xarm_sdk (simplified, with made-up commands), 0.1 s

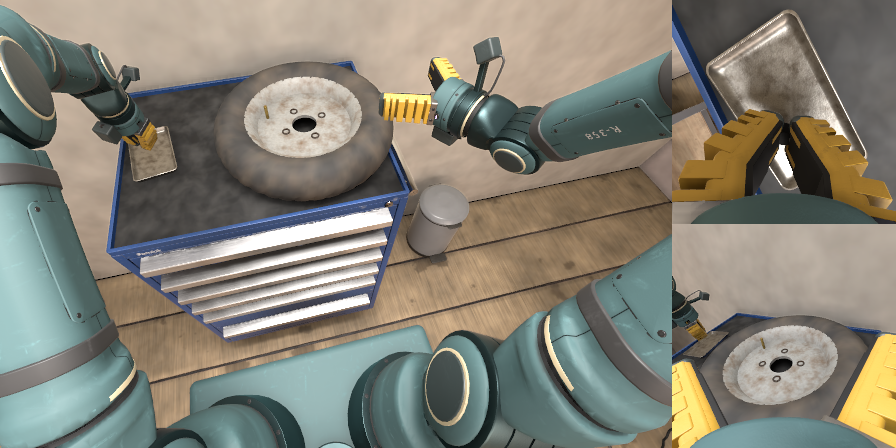R 491 -231 242, 85 52 -7, 52 -85 -2, 87. L 683 267 57, 24 3 -97, -49 -86 -15, 3. Camera 76 -16 574, 50 -12 -86, -24 -97 0
right.set_servo_cartesian([491.3, -231.3, 242.4, -163.7, -85.8, 15.3])
right.set_gripper_position(848)
left.set_servo_cartesian([683.2, 267.0, 56.6, -171.2, -10.8, -31.5])
left.set_gripper_position(29)

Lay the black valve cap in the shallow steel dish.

right.set_servo_cartesian([491.4, -231.2, 242.3, -163.6, -85.8, 15.3])
left.set_servo_cartesian([683.0, 266.4, 42.8, -174.3, -7.1, -31.0])
left.set_gripper_position(0)
